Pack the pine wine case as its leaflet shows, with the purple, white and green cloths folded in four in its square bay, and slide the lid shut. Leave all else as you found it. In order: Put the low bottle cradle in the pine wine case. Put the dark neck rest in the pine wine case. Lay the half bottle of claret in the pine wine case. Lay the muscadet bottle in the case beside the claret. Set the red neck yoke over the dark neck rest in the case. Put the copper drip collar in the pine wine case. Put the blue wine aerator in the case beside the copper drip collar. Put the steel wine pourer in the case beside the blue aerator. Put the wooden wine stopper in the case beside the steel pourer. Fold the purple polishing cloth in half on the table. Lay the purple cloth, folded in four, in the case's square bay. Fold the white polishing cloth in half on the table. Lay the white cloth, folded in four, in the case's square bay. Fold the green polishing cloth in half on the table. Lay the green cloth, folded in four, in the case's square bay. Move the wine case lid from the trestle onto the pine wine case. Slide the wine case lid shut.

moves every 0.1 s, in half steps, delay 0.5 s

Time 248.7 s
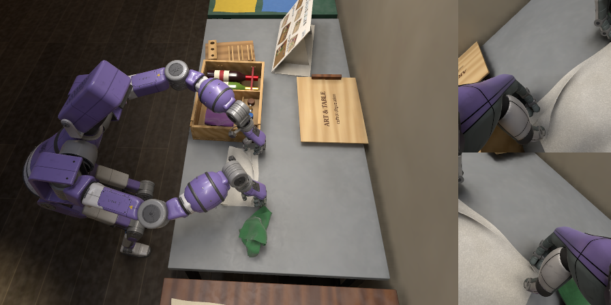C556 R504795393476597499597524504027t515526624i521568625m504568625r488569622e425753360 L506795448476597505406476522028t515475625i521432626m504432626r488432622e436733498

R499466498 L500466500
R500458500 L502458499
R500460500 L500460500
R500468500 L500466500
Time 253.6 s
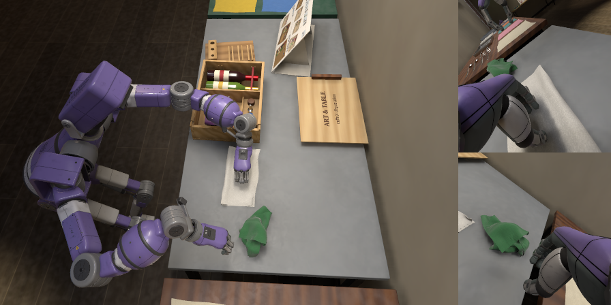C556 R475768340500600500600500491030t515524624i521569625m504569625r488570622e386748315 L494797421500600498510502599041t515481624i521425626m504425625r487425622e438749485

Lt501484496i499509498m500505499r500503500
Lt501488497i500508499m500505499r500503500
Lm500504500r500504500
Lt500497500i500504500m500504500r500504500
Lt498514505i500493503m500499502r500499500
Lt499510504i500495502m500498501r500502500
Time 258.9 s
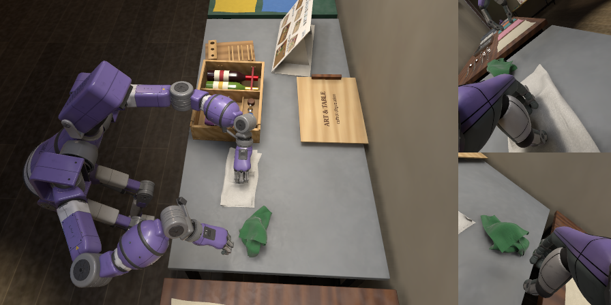C556 R475768340500600500600500491030t515524624i521569625m504569625r488570622e386748315 L494797421500600498510502599043t515483624i521423625m504426625r487427621e438749485

Lt501477496i500510498m500506499
Lt501487498i500507499m500505499r500503500
Lt500497500i500503500m500504500r500504500
Lt500504502r500505500
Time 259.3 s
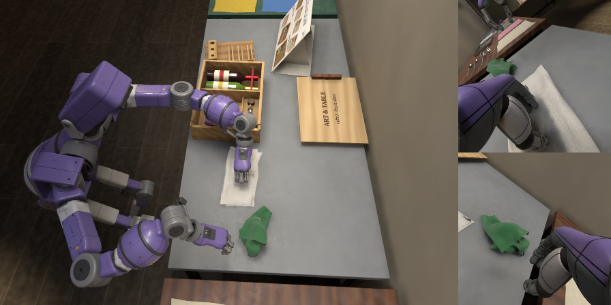C556 R475768340500600500600500491030t515524624i521569625m504569625r488570622e386748315 L494797421500600498510502599046t515485624i521424625m504425625r487425622e438749485

Lt499505502m500502501r500505500
Lt499504502r500504500
Lt500503501r500503500
Li500500501m500502500r500502500
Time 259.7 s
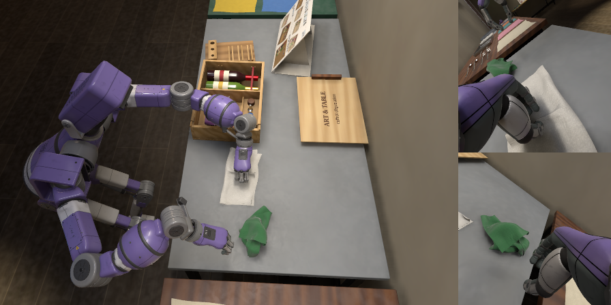C556 R475768340500600500600500491030t515524624i521569625m504569625r488570622e386748315 L494797421500600498510502599017t516464621i521433624m504431624r487430621e438749485

Lt500502500r500502500
L500496500
L500490500
L500480500r500501500
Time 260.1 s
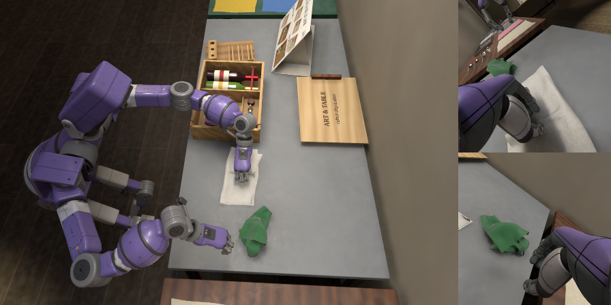C556 R475768340500600500600500491030t515524624i521569625m504569625r488570622e386748315 L494797421500600498510502599022t516469623i521433625m504433625r487437621e438749485

L500474500t500508501i500494500m500493501r500491500
L500480500t500511501i500492500m500490501
Lm500491500r500491500
Li500496500r500492500
L500500500r500495500
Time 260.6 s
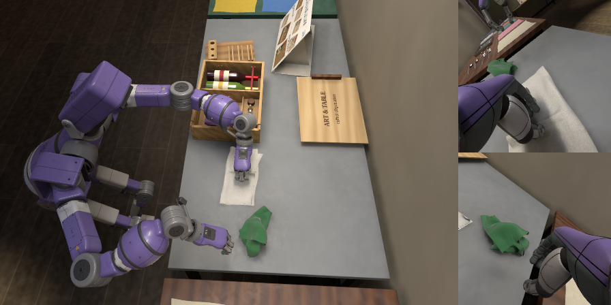C556 R475768340500600500600500491030t515524624i521569625m504569625r488570622e386748315 L494795421500600498510502599022t515471623i521433625m504434625r487438621e438748485

Lt500499500i500501500m500501500r500498500
L504504502t500505500i500495500m500496500r500495500
L507510507503500501500m500495500r500494500
L507514507r500495500
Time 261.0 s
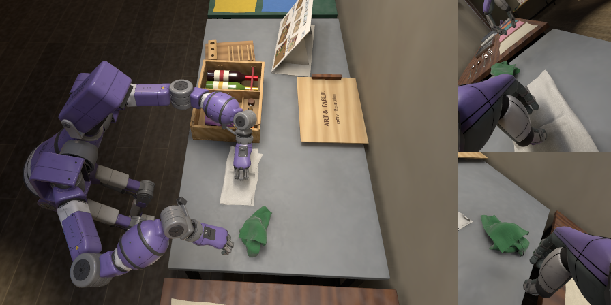C556 R475768340500600500600500491030t515524624i521569625m504569625r488570622e386748315 L494793421500600498510502599041t515481624i521426625m504425625r487429622e438747485

L503516505502500499500
L501516502
L500516500
L500510500
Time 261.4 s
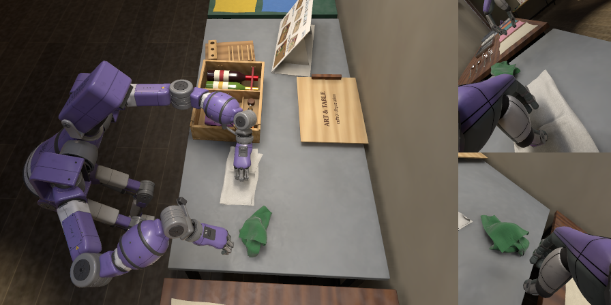C556 R475768340500600500600500491030t515524624i521569625m504569625r488570622e386748315 L495793422500600499510501600048t515485625i521422625m504422625r487421622e438747484

L500504500
hold
hold
Lt500503500i500497500m500498500r500498500
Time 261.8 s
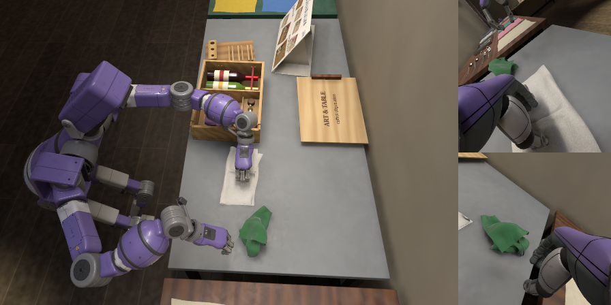C556 R475768340500600500600500491030t515524624i521569625m504569625r488570622e386748315 L495797423500600500510500600052t515486624i521420625m504420625r487419622e438749484

hold
Lt500503500i500497500m500497501
Lt500502500i500497500
Lt500504500i500495500m500496501r500497500
Lt500504500m500495500
Lt500504500i500499500
Lt500501500i500501500
Lt500502500i500499500m500495500r500498500
Li500499500
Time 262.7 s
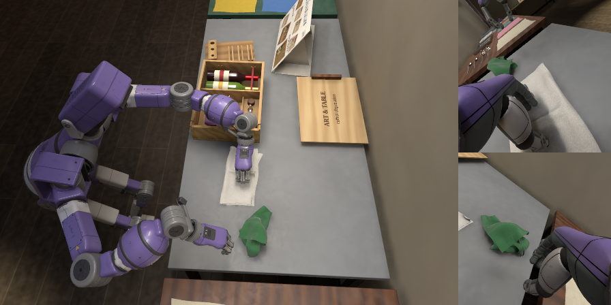C556 R475768340500600500600500491030t515524624i521569625m504569625r488570622e386748315 L495797423500600500510500600058t515489624i521416625m504418625r487417622e438749484

Lt500504500i500497500m501493500r500496500
Li500497500
Lt500505500i500495500m500493501r500496500
Lt500505500
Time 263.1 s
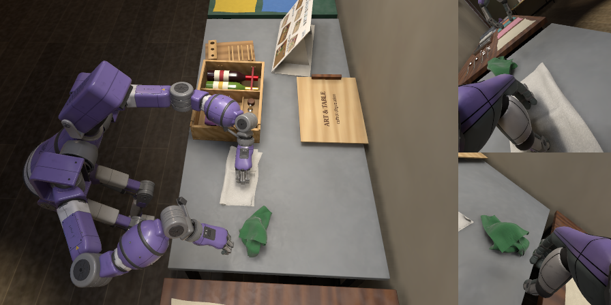C556 R475768340500600500600500491030t515524624i521569625m504569625r488570622e386748315 L495797423500600500510500600063t515492624i521414625m504415625r487415622e438749484

Lt500506500i500494500m500494501r500496500
Lt500503500i500498500m500495500
Lt500502500i500498500m500494500r500496500
hold
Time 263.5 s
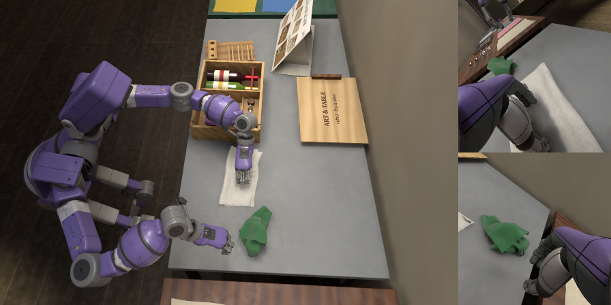C556 R475768340500600500600500491030t515524624i521569625m504569625r488570622e386748315 L495797423500600500510500600072t515496625i521410625m504408625r487410622e438749484

Lt500502500i500497500m500495500r500496500
hold
hold
Lm499499500
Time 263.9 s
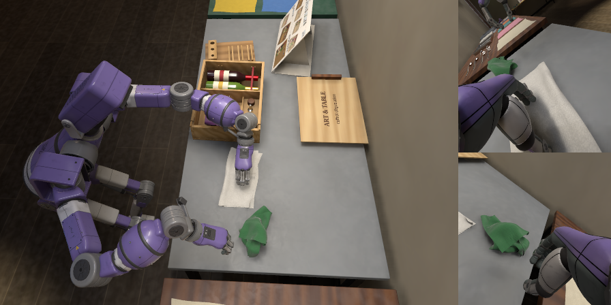C556 R475768340500600500600500491030t515524624i521569625m504569625r488570622e386748315 L495797423500600499510501600081t515501625i521406625m504403625r487406622e438749484

Lm499500500
Lm499501500
hold
Lm500502500
Lt501501500m500502500
L500500500m500502500
L500492500m500503500
L499484498500502500500t500497500i500503500m500504500r500503500
L496486491498506501500t500496500i500502500m500501500r500506500e501486487
L493492483498506501500t500489501i500506501m500503500
L491498479497504499500t500497500i500504500m500506500
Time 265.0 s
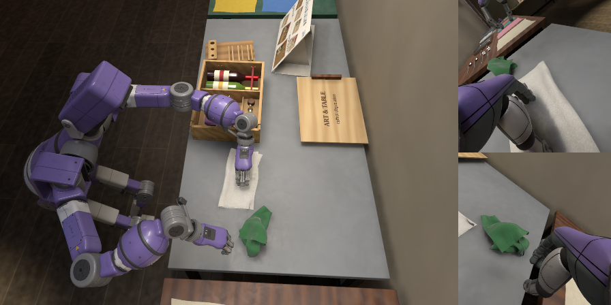C556 R475768340500600500600500491030t515524624i521569625m504569625r488570622e386748315 L495797423500600499510501600085t515503624i521404625m504401625r487403622e438749484

L492504481t500497500i500504500r500502500
L495508489500500500500t500502499i500498499m500501500
L499512496t500492500i500503500m500502500
L500512500t499500500i500501500m500501500
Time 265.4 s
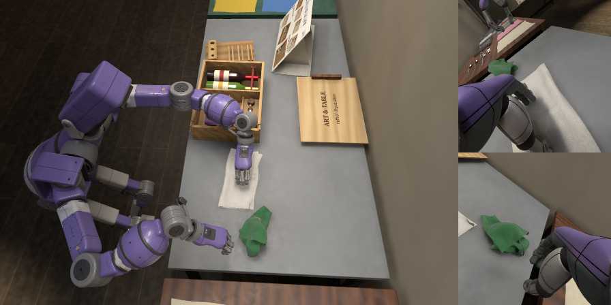C556 R475768340500600500600500491030t515524624i521569625m504569625r488570622e386748315 L495795422500600499513501599080t515500625i521406625m504405625r487407622e438747482

L500510500t500493500i500505500m500504500
L500506500t500503500i500499500m500500501
Lt500503500i500499500
Lt500504500m500499500
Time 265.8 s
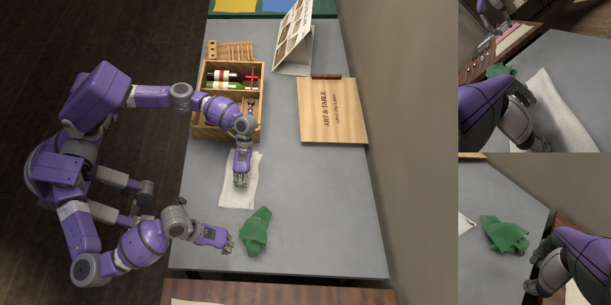C556 R475768340500600500600500491030t515524624i521569625m504569625r488570622e386748315 L493796418500600498514502599072t515496625i521409625m504409625r487410622e438748481

Lt500504500
hold
Lr500503500
Lt500492500i500504500m500503500r500507500
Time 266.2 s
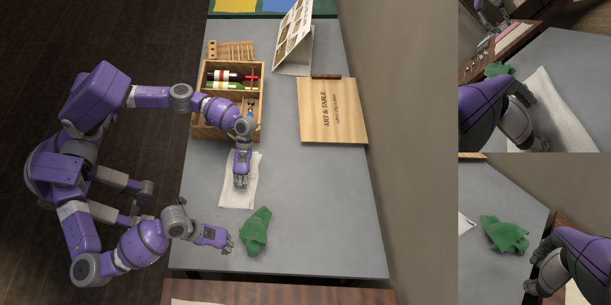C556 R475768340500600500600500491030t515524624i521569625m504569625r488570622e386748315 L493797418500600498514502599067t515493625i521411626m504411626r487410622e438749481

Lt501482499i500510500m500506500
Lt502471496i500515499m500509499
Lt502477497i500513499m500508499r500504500
Lt501487498i500510499m500510499r500509500
Lt500499500i500507500m500508500r500512500
Lt499503501i500504500
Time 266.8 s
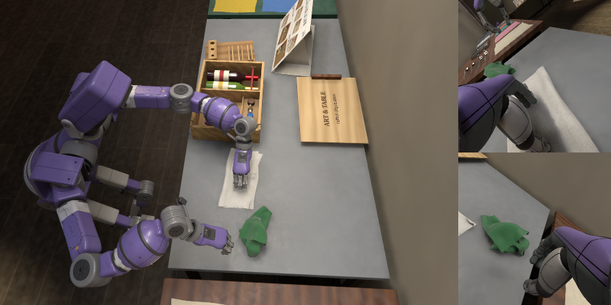C556 R475768340500600500600500491030t515524624i521569625m504569625r488570622e386748315 L493797418500600499513501599062t515491625i521415626m504414625r487415622e438749481

Lt499508502i500497501m500499501r500501500
Lt499517502i500489501m500491501r500491500
Lt499521502i500485501m500487501r500486500
Lt500519500i500486500m500488500r500488500
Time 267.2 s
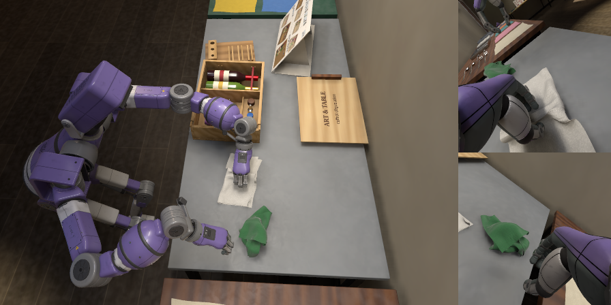C556 R475768340500600500600500491030t515524624i521569625m504569625r488570622e386748315 L493797418500600498514502599027t516469622i521429625m504426624r487426622e438749481

Lt500515500i500490499m500494500
Lt500511499i500497499
Lt500508500
Li500502500
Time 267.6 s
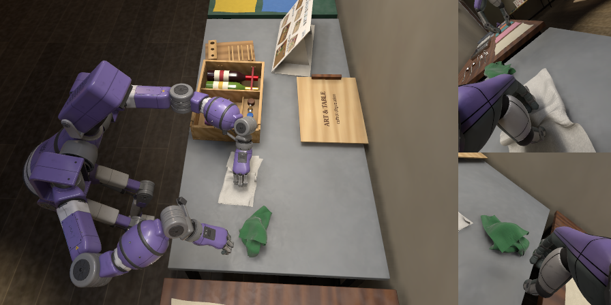C556 R475768340500600500600500491030t515524624i521569625m504569625r488570622e386748315 L493797418500600498514502599047t515482624i521420626m504419625r487420622e438749481

Lt501502500
Lt501492500i500505500m500502500r500505500
Lt501478499i500511500m500505499r500506500
Lt502465496i500518499m500510499
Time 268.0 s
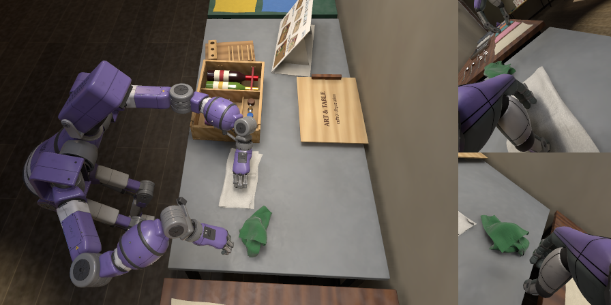C556 R475768340500600500600500491030t515524624i521569625m504569625r488570622e386748315 L493797418500600498514502599069t515496624i521412625m504414625r487413622e438749481

Lt502467495i500518498m500511499r500506500
Lt502481496i500511498m500508499r500506500
Lt500501500i500501500m500502500r500503500
Lt499519504i500489502m500494501r500497500
Lt498526504i500484502m500491502r500493500
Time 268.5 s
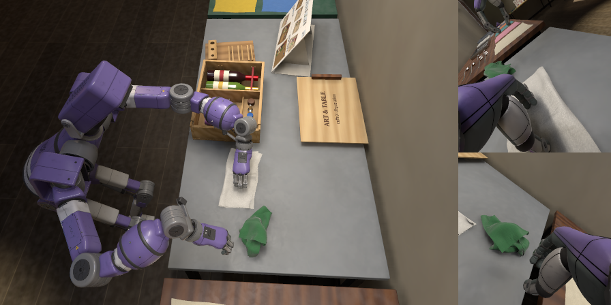C556 R475768340500600500600500491030t515524624i521569625m504569625r488570622e386748315 L493797418500600498513502599053t515487624i521420625m504417625r487418622e438749481

Lt499522502i500484501m500491501
Lt499516501i500488500
Lt500511500i500494500
Lt500508500i500499500
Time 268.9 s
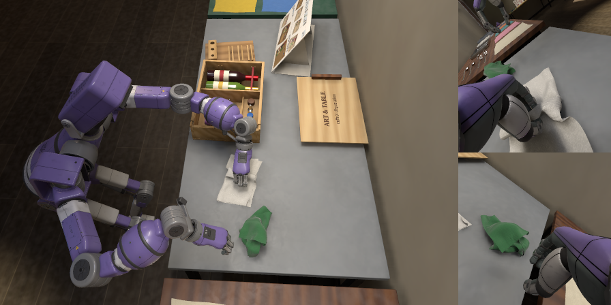C556 R475768340500600500600500491030t515524624i521569625m504569625r488570622e386748315 L493798418500600498514502599021t517465621i521433624m504426624r487423622e438749481

Li500502500
Li500503500
Lt501498500i500503500m500502500r500501500
Lt501490500i500504500r500505500
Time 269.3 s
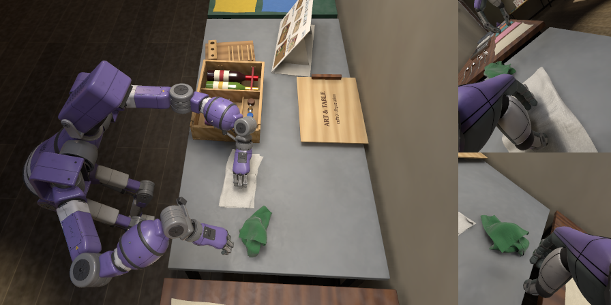C556 R475768340500600500600500491030t515524624i521569625m504569625r488570622e386748315 L493797418500600498514502599060t515490624i521414625m504416625r487416622e438749481

Lt502476498i500511499m500506499
Lt503464494i500518498m500509499
Li500517498m500510499r500505500
Lt501486497m500509500r500508500
Lt499501501i500505500m500507500r500511500
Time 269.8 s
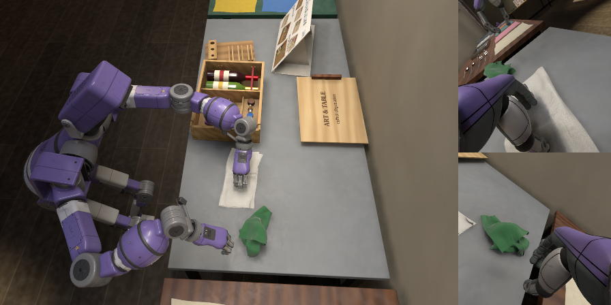C556 R475768340500600500600500491030t515524624i521569625m504569625r488570622e386748315 L493797418500600498514502599060t515492624i521417625m504417625r487418622e438749481

Lt499507503i500501500r500510500
Lt499507503i500500501m500503501
Lt499510503i500495501m500498501r500499500
Lt499515503i500489502m500492502r500491500
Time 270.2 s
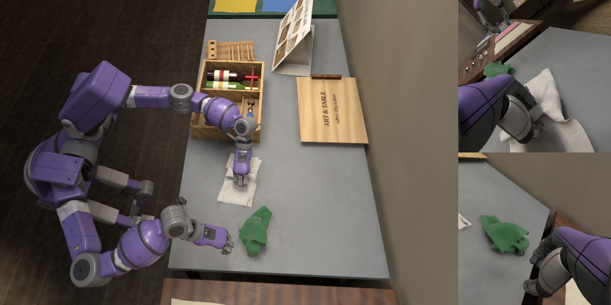C556 R475768340500600500600500491030t515524624i521569625m504569625r488570622e386748315 L493798418500600498514502599015t517460619i521433624m504427624r487423622e438749481

Lt499518502i500486501m500489501r500487500
Lt499517501i500488501m500490501
Lt500514500i500491500m500493500
Lt500511500i500497500m500495500
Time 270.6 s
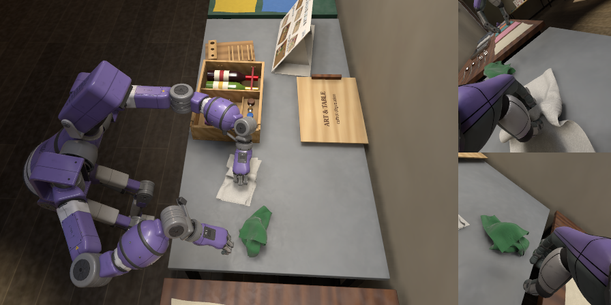C556 R475768340500600500600500491030t515524624i521569625m504569625r488570622e386748315 L493798418500600498514502599016t516465622i521436624m504432624r487434622e438749481

hold
Lt500500501i500503500m500501500r500501500
Lt501488500i500505500m500503500r500504500
Lt502475497i500511499m500507499
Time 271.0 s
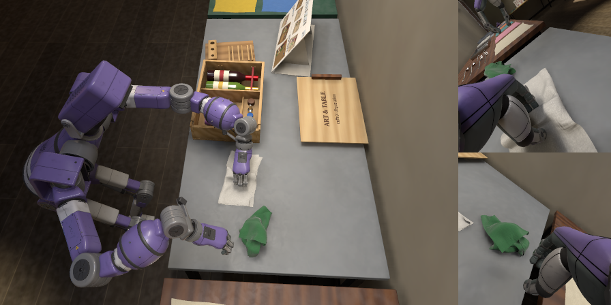C556 R475768340500600500600500491030t515524624i521569625m504569625r488570622e386748315 L493797418500600498514502599048t515484624i521421625m504421625r487421622e438749481

Lt503464491i500516497m500509498
Lt503471492i500515497m500510498r500505500
Lt501489497i500509498m500507499r500507500
Lt499504503i500502501m500504501r500509500
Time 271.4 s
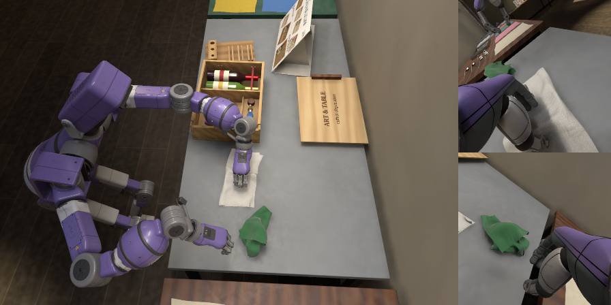C556 R475768340500600500600500491030t515524624i521569625m504569625r488570622e386748315 L493797418500600498513502599052t515487625i521422625m504420625r487422622e438749481

Lt499508504i500500501m500502501r500507500
Lt499509504i500498501r500505500
Lt499507503i500498501m500501501r500504500
Lm500501501
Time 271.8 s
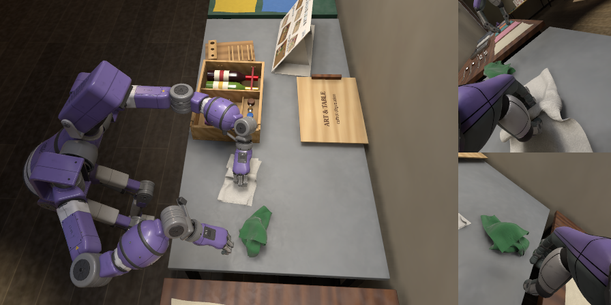C556 R475768340500600500600500491030t515524624i521569625m504569625r488570622e386748315 L493798418500600498514502599007t517455618i521437623m504430623r487427622e438749481

Lt499504501i500498501r500502500
Lr500502500
Lm500501500
Lt500496499i500502500m500502500
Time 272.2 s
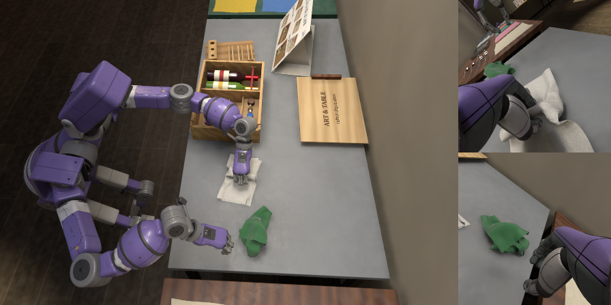C556 R475768340500600500600500491030t515524624i521569625m504569625r488570622e386748315 L493798418500600498514502599014t516464622i521437624m504433624r487436622e438749481

Lt501490497i500505499m500504499
L500502500t501488496i500507498m500504499
Lt501489497i500506498m500504499r500501500
Lt501490497i500506498m500504499
Lt501491497i500507498r500502500
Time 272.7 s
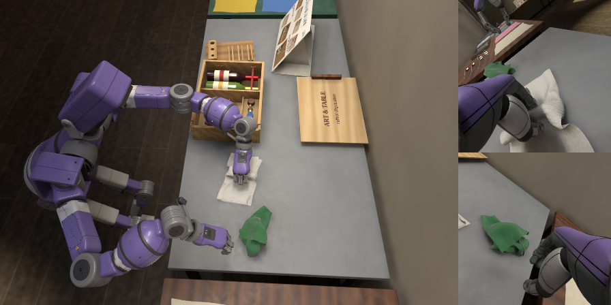C556 R475768340500600500600500491030t515524624i521569625m504569625r488570622e386748315 L493797418500600498514502599015t515465623i521436625m504435625r487438622e438749481

Lt501491496m500503499
Lt501490496i499508498m500503499r500502500
Lm500503499
Li499508498r500502500
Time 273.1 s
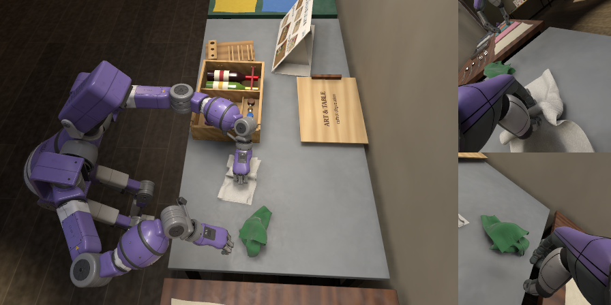C556 R475768340500600500600500491030t515524624i521569625m504569625r488570622e386748315 L493798418500600498514502599003t516457621i521440624m504439624r487439622e438749481

Lt502490496i500509497m500503499
hold
Lm500504499
Lt502489496i499509497r500501500
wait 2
Li499510497r500501499
hold
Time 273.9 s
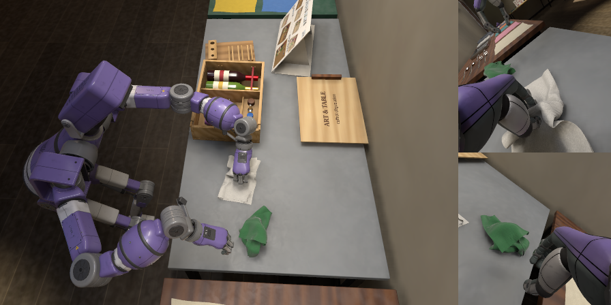C556 R475768340500600500600500491030t515524624i521569625m504569625r488570622e386748315 L493797418500600498514502599000t515456621i521441625m504441624r487444621e438749481

Lt502488495
L501502502m500504499r500501500
L501500502
L501494502
L500488500
L499478498i500511497m501504499
L500470500502500499500
L500462500t502487495r500501500
L497460499i499511496
L497464499t502486494m500505498r500502500
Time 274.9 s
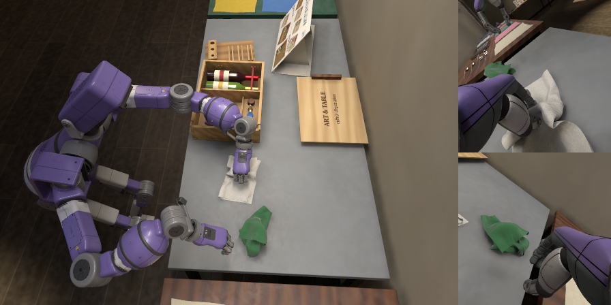C556 R475768340500600500600500491030t515524624i521569625m504569625r488570622e386748315 L493797418500600498514502599000t515456621i521441625m504442624r487444621e438748482

L500472500501500502500t502485494
L500480500
L499486498
L500492500i499512496
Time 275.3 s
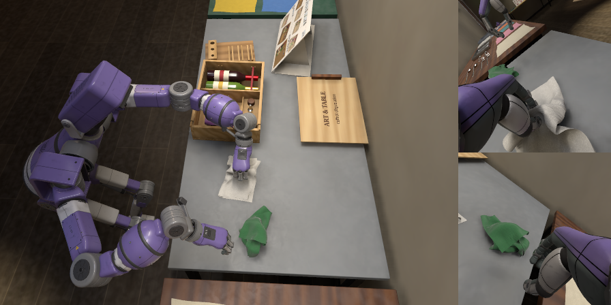C556 R475768340500600500600500491030t515524624i521569625m504569625r488570622e386748315 L493790418500600499514501599000t516457622i521442625m504442624r487445621e439744482

hold
hold
Lm500505498
hold
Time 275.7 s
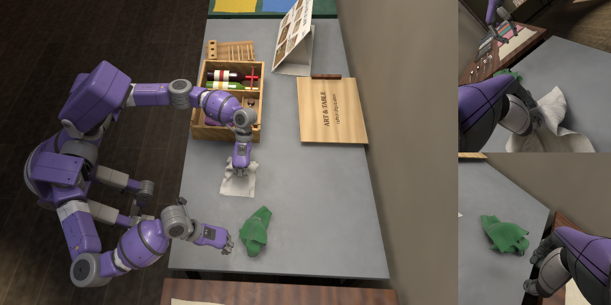C556 R475768340500600500600500491030t515524624i521569625m504569625r488570622e386748315 L493784418500600500514500599000t515457622i521441625m504443624r487446621e439742481

L498494501
L498486501
L497474502r500501500
L494464502e498478508
L494454502e497468507
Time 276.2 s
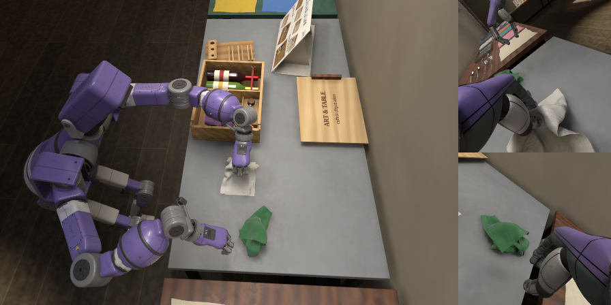C556 R475768340500600500600500491030t515524624i521569625m504569625r488570622e386748315 L493783418500600500514500599000t515457622i521441626m504443625r487446621e439742481

L493446504
L493438504
L492436506
L493442504
